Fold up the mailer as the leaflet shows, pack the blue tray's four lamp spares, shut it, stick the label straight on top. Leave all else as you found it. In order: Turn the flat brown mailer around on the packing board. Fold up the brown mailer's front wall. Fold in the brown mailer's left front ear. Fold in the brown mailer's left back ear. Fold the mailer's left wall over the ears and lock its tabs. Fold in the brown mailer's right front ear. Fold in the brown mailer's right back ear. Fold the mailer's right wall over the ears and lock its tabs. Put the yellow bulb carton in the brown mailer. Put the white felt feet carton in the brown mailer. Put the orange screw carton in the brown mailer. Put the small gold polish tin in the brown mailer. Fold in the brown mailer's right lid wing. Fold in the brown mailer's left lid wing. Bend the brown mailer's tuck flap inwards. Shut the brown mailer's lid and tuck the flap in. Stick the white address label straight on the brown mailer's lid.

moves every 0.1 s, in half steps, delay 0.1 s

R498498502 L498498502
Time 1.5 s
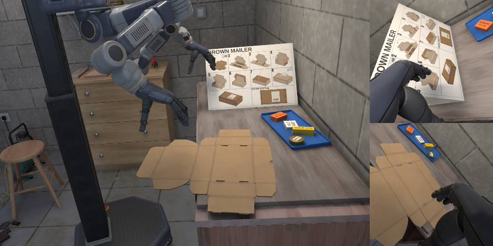C524 R475587442500600500596500529096t515488623i521606624m504606625r487607622l472604602e490511489 L511587586500600500404500471096t515512623i521394624m504394625r487393622l472396602e433586607

B499497498
B496490492
B491479483
B486469475
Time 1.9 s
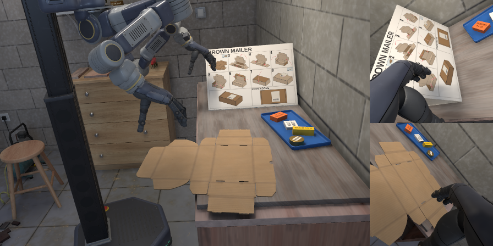C524 R474586439499600500596501528096t515488623i521606624m504606625r487607622l472604602e489511486 L511588582500600500404500472096t515512623i521394624m504394625r487393622l472396602e433586605

B482461468
B478455463
B476450459
B475447457
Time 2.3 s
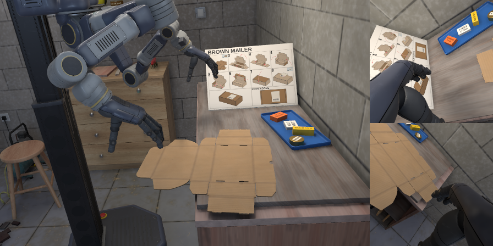C524 R457587410500600500598500518096t515488623i521606624m504606625r487607622l472604602e479511459 L509587549500600500402500482096t515512623i521394624m504394625r487393622l472396602e434586583

B475446455
B475447456
B476450459
B479455463
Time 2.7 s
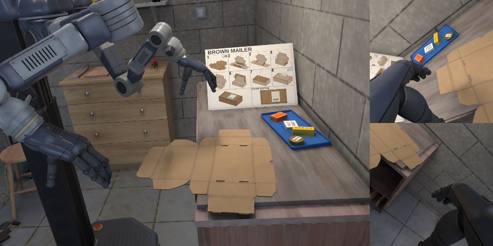C524 R432587376500600501600500504096t515488623i521606624m504606625r487607622l472604602e460511422 L502587507500600500400500496096t515512623i521394624m504394625r487393622l472396602e432586551

B483462469
L499500508 B487471475
B491480483
B495490491
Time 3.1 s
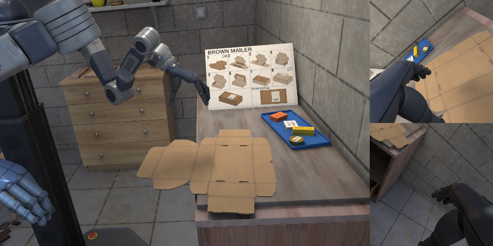C524 R412587356500600501600500496096t515488623i521606624m504606625r487607622l472604602e443511398 L494587480500600501400500505096t515512623i521394624m504394625r487393622l472396602e428586528

hold
hold
hold
hold
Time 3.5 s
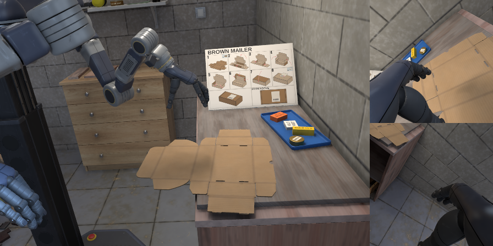C524 R411586356500600500600500495096t515488623i521606624m504606625r487607622l472604602e440511394 L493588479500600500400500505096t515512623i521394624m504394625r487393622l472396602e427586525

hold
hold
hold
hold
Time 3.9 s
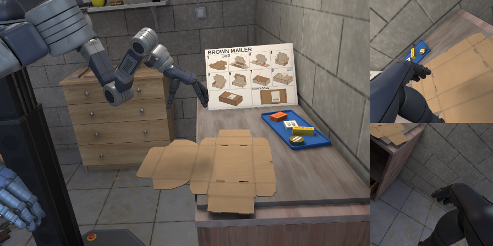C524 R410587354500600501600500495096t515488623i521606624m504606625r487607622l472604602e440511394 L493587478500600501400500506096t515512623i521394624m504394625r487393622l472396602e427586525

hold
hold
R498504502 L498502502
R498514502e500516500 L496512499e500514498
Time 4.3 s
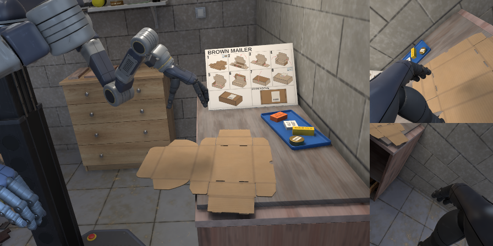C524 R411587355500600500600500495096t515488623i521606624m504606625r487607622l472604602e440511394 L493588478500600500400500505096t515512623i521394624m504394625r487393622l472396602e427586525

R498526502e500530500 L498528502e502530498
R498538502e500542500 L499540504e502540500
R498548502e500548498 L500548502e498544502
R497552504e500550498 L498552502e495546503
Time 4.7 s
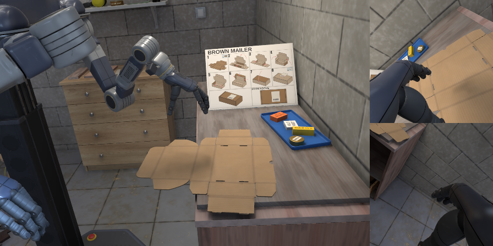C524 R411594355500600500600500495096t515488623i521606624m504606625r487607622l472604602e440517394 L493595478500600500400500505096t515512623i521394624m504394625r487393622l472396602e427592525

R497544504e500546500 L496546501e498542502
R498538502e500540500 L497538504e500540500
R498536502e500540500 L497536504e502538498
R498538502e500540500 L498538502e502538498
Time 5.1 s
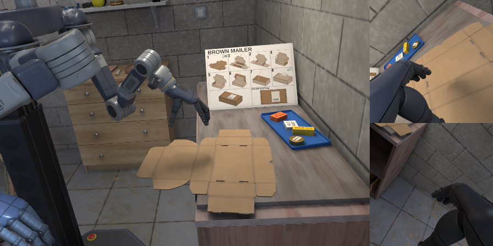C524 R410604355500600500600500495096t515488623i521606624m504606625r487607622l472604602e440527393 L493605478500600500400500505096t515512623i521394624m504394625r487393622l472396602e426602525

R500536502e502540502 L498538502e502538498
R500536502e502540502 L498538502e502538498
R498538502e500540500 L498538502e502540498
R497540504e500542500 L500538502e502540498
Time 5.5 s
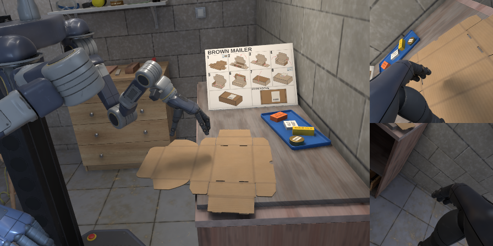C524 R411613355500600500600500495096t515488623i521606624m504606625r487607622l472604602e440536394 L493614478500600500400500506096t515512623i521394624m504394625r487393622l472396602e426610525

R498534502e500538502 L500534502e503538496
R498522502e502530502 L498524502e507532495
Le505516497
hold
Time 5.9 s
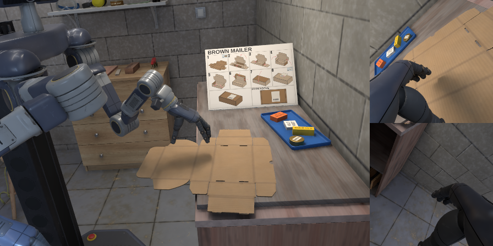C524 R410620355500600500600500495096t515488623i521606624m504606625r487607622l472604602e440543394 L493620478500600500400500505096t515512623i521394624m504394625r487393622l472396602e427619525

hold
hold
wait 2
R498500502
R491500503502504502500
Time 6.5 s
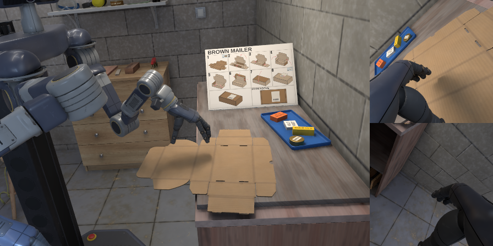C524 R410619355500600500600500495096t515488623i521606624m504606625r487607622l472604602e440544394 L493620478500600500400500505096t515512623i521394624m504394625r487393622l472396602e427619525

R484502501503506507500
R474502500506510511500e502518498
R465502500508514514500e504524499
R460500499507516517500e504530499
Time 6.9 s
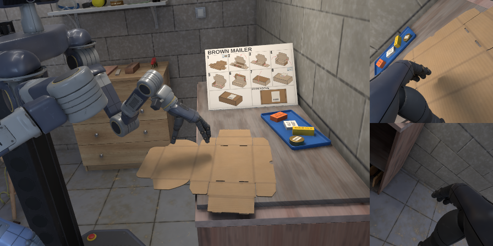C524 R407620355495600503599505490096t515488623i521606624m504606625r487607622l472604602e440546393 L493620478500600500400500505096t515512623i521394624m504394625r487393622l472396602e427619525

R454498498508518522500e504534499
R449496499510522524500e504542499
R443496498509528528500e500542498
R440492498509530530500e502548500 Le505502497
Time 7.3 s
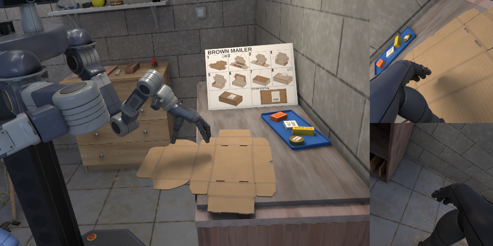C524 R397620354481597512595521477096t515488623i521606624m504606625r487607622l472604602e441553393 L493620478500600500400500506096t515512623i521394624m504394625r487393622l472396602e427619525

R438486497508532534500e498558500
R438480497506536538500e499558504
R438478495503538539500e497562506
R442472496501540543500e493568507 L499500504
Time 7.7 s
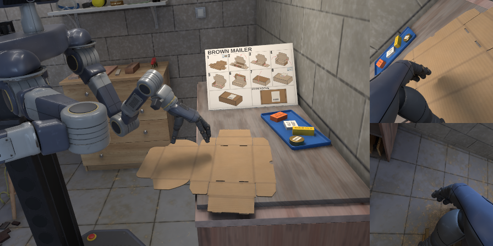C524 R383617354461589525578546457096t515488623i521606624m504606625r487607622l472604602e440564393 L493620478500600500400500506096t515512623i521394624m504394625r487393622l472396602e427619525

R446466493496540544500e488570508
R453464490492540545500e488572512
R459460489486542548500e483574515
R470458487481540550500e479578519
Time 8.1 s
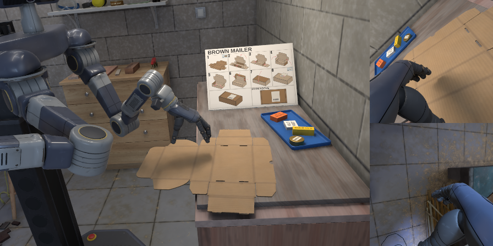C524 R371610352444574538543565437096t515488623i521606624m504606625r487607622l472604602e438579394 L493620478500600500400500505096t515512623i521394624m504394625r487393622l472396602e427619525

R482458485475536549500e472578522
R493462481471534548500e467578525
R504466478465530549500e463576528
R516472476461524548500e458576531
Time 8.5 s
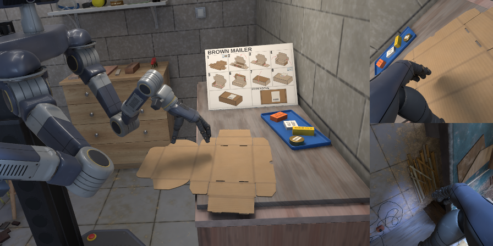C524 R367600348431558544498559419096t515488623i521606624m504606625r487607622l472604602e432596399 L493620478500600500400500505096t515512623i521394624m504394625r487393622l472396602e427619525

R531480475456516545500e453572535
R543490477452508540500e451568538
R554500481451502538500e446564541
R564514485451496534500e444558543
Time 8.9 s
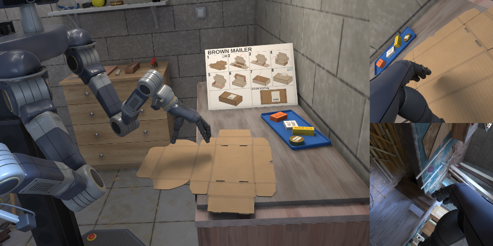C524 R373595342419545536472525407096t515488623i521606624m504606625r487607622l472604602e422611406 L493620478500600500400500505096t515512623i521394624m504394625r487393622l472396602e427619525

R573528490451488528500e443552547
R582540498451480524500e442548551
R588554507454472518500e442542553
R592568518459466511500e442536551
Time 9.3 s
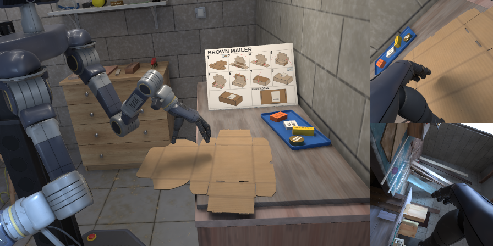C524 R388601339407535514480483404096t515488623i521606624m504606625r487607622l472604602e409623417 L493620478500600500400500505096t515512623i521394624m504394625r487393622l472396602e427619525

R595578529469464505500e447528546
R595584537482462501500e457518537
R594590543496462501500e467512527
R589594548505466505500e475506516
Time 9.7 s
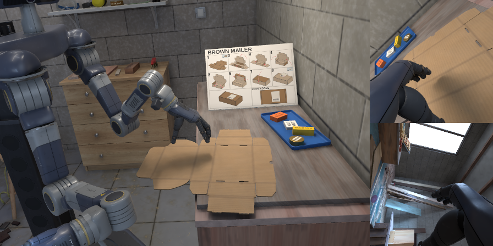C524 R409617343406529480507460409096t515488623i521606624m504606625r487607622l472604602e398630427 L493620478500600500400500505096t515512623i521394624m504394625r487393622l472396602e427619525

R578594552511470506500e482504509
R567592558513472508500e484502507
R554590564514474511500e485504505
R543584568514476511500e487502506
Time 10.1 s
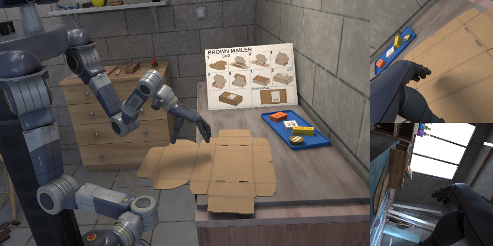C524 R427638354412526459531467411096t515488623i521606624m504606625r487607622l472604602e393631430 L493620478500600500400500505096t515512623i521394624m504394625r487393622l472396602e427619525

R530580570512478510500e489502506
R523574569510480510500e489502506
R515568566510482510500e491502505
R507562562508484510500e493500505
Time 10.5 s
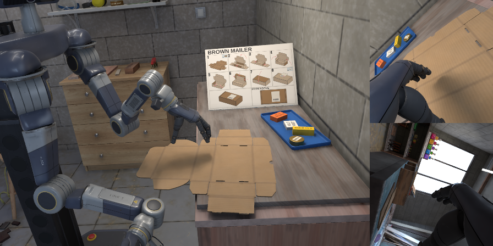C524 R435656368418522447549478416096t515488623i521606624m504606625r487607622l472604602e390632432 L493620478500600500400500505096t515512623i521394624m504394625r487393622l472396602e427619525

R500556559509486508500e493500505
R496550556507486507500e493502505
R493544550505488507500e495502503
R492538545505490507500e498500502
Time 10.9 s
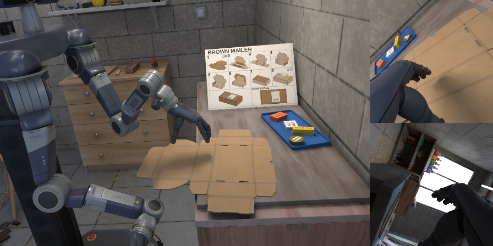C524 R437669381424520439560487421096t515488623i521606624m504606625r487607622l472604602e387632433 L493620478500600500400500505096t515512623i521394624m504394625r487393622l472396602e427619525

R491530539505492507500e498500502
R490526533503492507500e498500502
R491520527503494505500e498500502
R492516521502496502500e498500502
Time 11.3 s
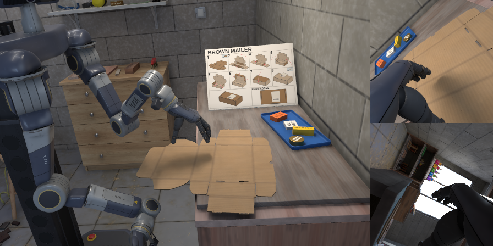C524 R435676389427518434566493425096t515488623i521606624m504606625r487607622l472604602e387632434 L493620478500600500400500505096t515512623i521394624m504394625r487393622l472396602e427619525

R493510515502496502500
R494506511
hold
hold
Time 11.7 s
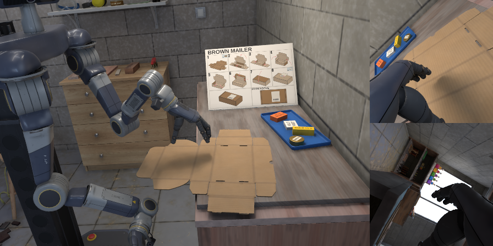C524 R434679392429517432568495427096t515488623i521606624m504606625r487607622l472604602e386632435 L493620478500600500400500505096t515512623i521394624m504394625r487393622l472396602e427619525

hold
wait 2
R498496502
hold
hold
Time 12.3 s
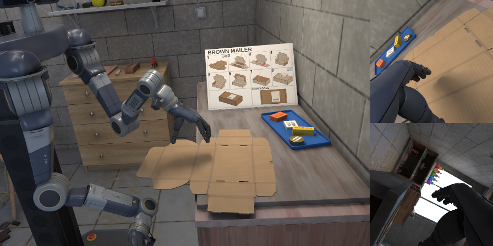C524 R434679393429517432568495427096t515488623i521606624m504606625r487607622l472604602e386632435 L493620478500600500400500505096t515512623i521394624m504394625r487393622l472396602e427619525

hold
R528512513497488504500t500508501i500492501m500492500r500492500l500494503e539492462 L523508506487504494500t500496501i500505501m500505500r500505500l500503502
R561524525495474505500t500512501i500488501m500488500r500488500l500491505e576486448 L551516511473508489500
R579522534491466507500t500512501i500487501m500488500r500488500e584486470 L566520518468510488500i500506501m500505500r500505500l500503502
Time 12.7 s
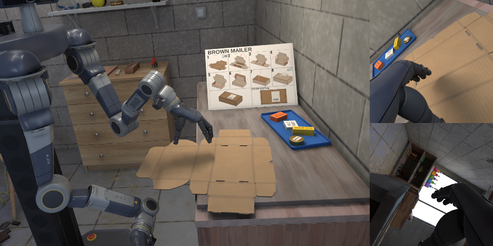C524 R438681394433515427573495432094t515492624i521601625m504602625r488603622l472601604e388632433 L497621478503600494400503508096t515510624i521397625m504396625r488396622l472397603e427620526

R581516547490460508500t500512500i500489500m500488500r500488500l501494503e569490498 L572518521466512488500t500497501i500501500m500501500r500504500l500503502
R577506558492450509500t500512500i500488500m500488500r500488500l501492503e543492508 L573518523464514488500t500488502i500506501m500502500
R569494569492446509500t500513500i500489500m500488500r500488500l501490502e517496507 L575516523461516489500t500497500i500501500m500501500
R560484575493444507500t500513500i500489500m500488500r500488500l500489501e496502501 L577512525461518493500t500489502i500506501m500504500
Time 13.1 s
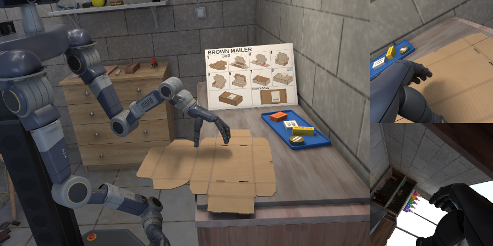C524 R457683404460506409591497460063t515507624i521585626m504587625r488587622l473591608e403629430 L513625481508594468402514515086t515502626i521403626m504399625r488401622l472401605e425623533

R551476582493444507500t500511500i500488500m500488500r500488500l500488500e481504495 L578508528462518495500t500481501i500510501m500507500
R540468586493446505500t500510500i500488500m500488500r500488500l499488500e473502491 L578504528462518497500t500504499i500498499m500501500
R531464589491448503500t500509500i500487500m500488500r500488500l500487500e474502487 L576502527464518500500t500509498i500495499
R525462590491450503500t500509500i500492500m500488500r500489500l500488500e483500481 L570498528463520502500
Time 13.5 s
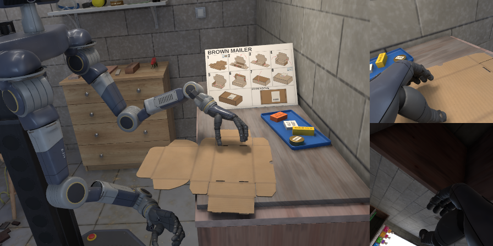C524 R469678422500499400600500500036t515521624i521571626m504572625r488572622l472576609e400630429 L530627486504582442405521524074t515494626i521407626m504404625r488401622l472401605e431620537

R521462589492450501500t500510500i500494500m500495500r500495500l500495500e498494475 L562498527463520504500
R518464586492454499500t500503500i500496500m500495500r500496500l500495500 L549502521464518506500
R514468582492458499500t500504500m500498500 L534510514466516506500
R512470581492458497500t500505499i500496499m500497500 L521510510473514505500
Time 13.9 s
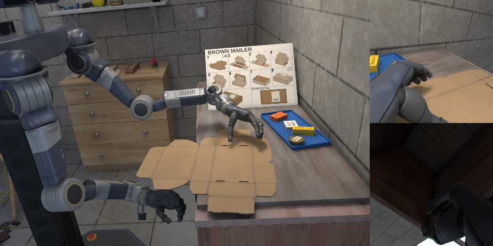C524 R475670442535494407594502535019t515529625i521563626m504563626r488564622l472567609e399629425 L542627490491563423408525531088t515504625i521402625m504402625r488401622l472401605e445610540

R512468585491458494500t500501500i500499500m500499500
R513466590491456494500t500501500 L498498500496502499500
R515468590491456494500i500501500
R519470589489456492500
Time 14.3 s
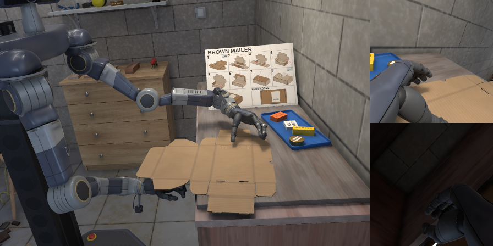C524 R479663461563486423577502563015t515531624i521562626m504562626r488563622l472565609e405627422 L544628490486555418410527533088t515504624i521402625m504402625r488401622l472401605e451603542

R521470589487456492500 L498500502
R528468586487456492500
R534468583485456491500
R531474568487464494500
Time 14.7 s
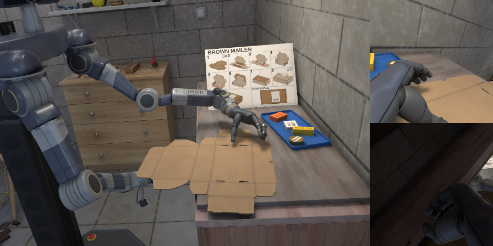C524 R486656482583476450553505585015t515531624i521562625m504562626r488563622l472565609e414624422 L544628491486555418410527533088t515504624i521402625m504402625r488401622l472401605e451603542

R518486538494482497500
hold
R498498500500498500500
hold
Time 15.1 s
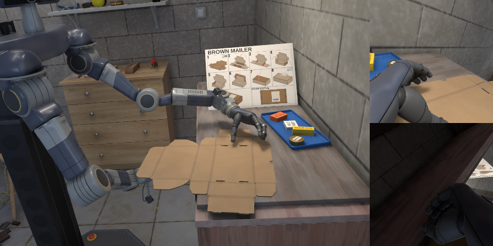C524 R489653489588472461543508590015t515531624i521562625m504562626r488563622l472565609e420621423 L544628491486555418410527533088t515504624i521402625m504402625r488401622l472401605e451603542

hold
hold
hold
R498500498 L496496499
L494496499
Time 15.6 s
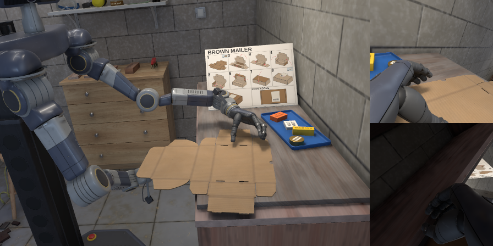C524 R489653489588472462542508590015t515531624i521562625m504562626r488563622l472565609e420621422 L544628491486555418410527533088t515504624i521402625m504402625r488401622l472401605e451603542

hold
hold
L498512500
L498524502
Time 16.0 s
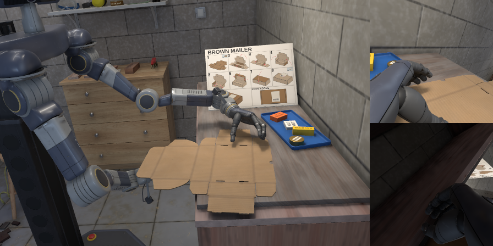C524 R489653489588472462542508590015t515531624i521562625m504562626r488563622l472565609e420620422 L543628490486555418410527533088t515504624i521402625m504402625r488401622l472401605e451603542

L498524502
L496518501
L490512500
L480510499t496501500
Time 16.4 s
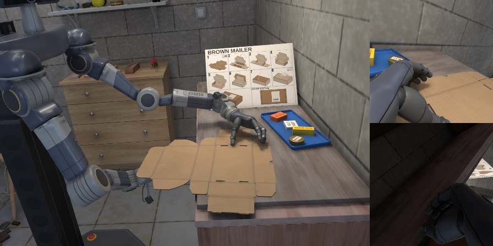C524 R489653489588472462542508590015t515531624i521562625m504562626r488563622l472565609e420620422 L543632491486555418410527533087t519504625i521402625m504402625r488401622l472401605e452602542

L468510497
L460508499t494504499
L458508499t492506498
L462508497t491507498
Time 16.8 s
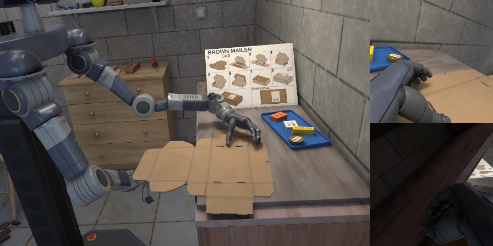C524 R489653489588472461542508590015t515531624i521562625m504562626r488563622l472565609e420621422 L538632491487555418409527533083t520500626i521402625m504402625r488401622l472401605e446609542

R500500500 L474508498t490508498
Lt490509497
L492510499t489510497
Lt489511496
R498496498 Lt488511496
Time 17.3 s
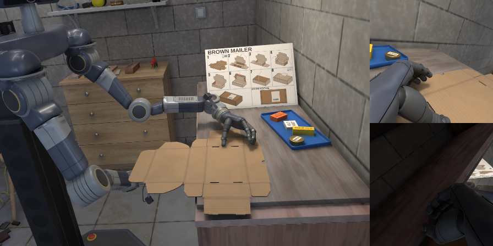C524 R490653489588472461542508590015t515531624i521562625m504562626r488563622l472565609e420621422 L535632491486555418409527533084t519501625i521402625m504402625r488401622l472401605e442613541

R500488488500494500500 L492518499t487512496
R503480480500488500500 L492524499t487512496
R502476486507488505500 L492524499t485513496
R501472496514492515500 L492524497t483514495
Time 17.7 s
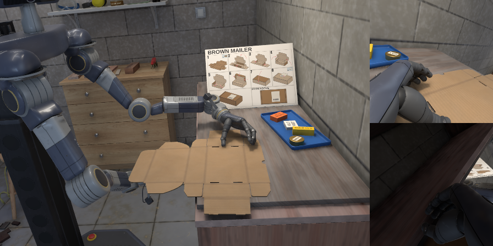C524 R490651487590472465538508592015t515531624i521562625m504562626r488563622l472565609e422618417 L535633491487555417409527532084t520501625i521402625m504402625r488401622l472401605e442613541

R502466502521494530500 L490522496t482514495
R506458503527494543500 Lt480514494
R508452499523494553500 Lt479514494
R511448496517494556500 Lt478515493
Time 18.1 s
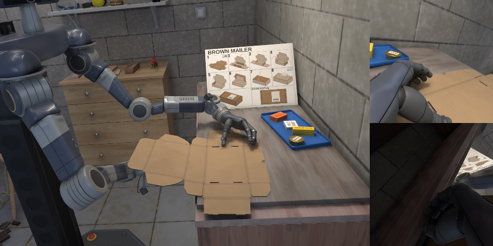C524 R490645487595497468532501595015t515531624i521562625m504562626r488563622l474565609e422613408 L535633491486554417409526532085t521502625i521402625m504402625r488401622l472401605e442612541

R517450495511494553500l496499500 Lt477515493
R521454496506494548500 Lt476515493
R514470498502496533500l494500501
R508486499 Lt476514492
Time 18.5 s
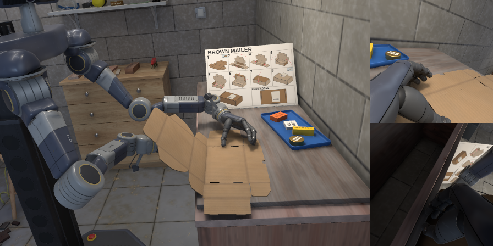C524 R493637487590536474526505597015t515531624i521562625m504562626r488563622l476564609e426602399 L535632491486554417409526532085t519502625i521402625m504402625r488401622l472401605e442612541

Lt475514492
Rl494501501
R506496499500502500500
R517488497502500514500l493501500 Lt476515491
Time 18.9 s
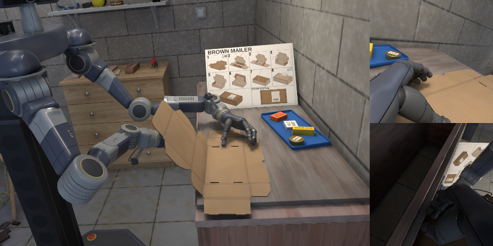C524 R493636487588541475524506597015t515531624i521562625m504562626r488563622l475564609e428599399 L535632491486554417409526532086t519503625i521402625m504402625r488401622l472401605e442612541

R530478493500498533500 Lt476514492
R538476492503496539500l494502500 Lt477513492
R542480493506498538500 Lt478512493
R542484493506498534500l495502501 Lt478511493
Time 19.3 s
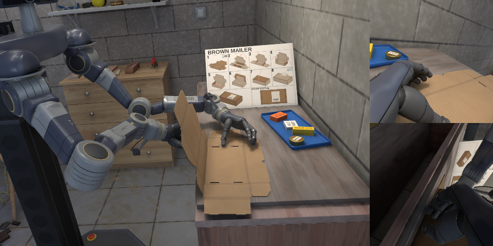C524 R497633486579557478520509597015t515531624i521562625m504562626r488563622l473564609e436587397 L535632491486554417409526532086t518503625i521402625m504402625r488401622l472401605e442612541

R541484495505498529500l495502501 Lt480511493
R544486493506498525500 Lt481512494
R546492492506498521500l499500500 Lt482512494
R542500493504498521500l503499499e525424521 L490524500503502496500t484513494
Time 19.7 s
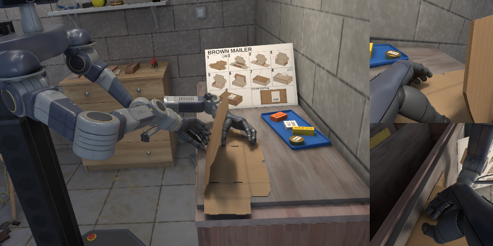C524 R503630485565574483515509598015t515531624i521562625m504562626r488561621l468566610e444568398 L535633491486554417409526532085t519502625i521402625m504402625r488401622l472401605e442612541

R538500494505500517500r499502501l505499499e522432526 Lt483513494
R531498495505502509500m500501500r499502501e515460521 Lt484513494e494504499
R523504496501500504500m500503501e507486509 Lt485514495
R515508495r499502501e503500505 Lt487514495
